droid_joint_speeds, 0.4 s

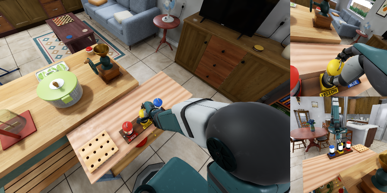R joints -72 25 133 -20 29, 180 473 136, -23 23 -95, 65 76 3, 49, tips 15 15 124, 24 78 125, 6 79 125. Torso joints 726. Base. Head 50 57. Camera -15 227 805, 35 42 -84, 77 -64 0

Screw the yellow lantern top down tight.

[0.04, 0.16, 0.24, -0.76, 0.86, 0.43, -0.005, -0.028, 0.003, 0.001, 0.017, 0.003, 0.000, 0.016, 0.001, 0.000, 0.000, 0.000, 0.000, 0.00, 0.00]
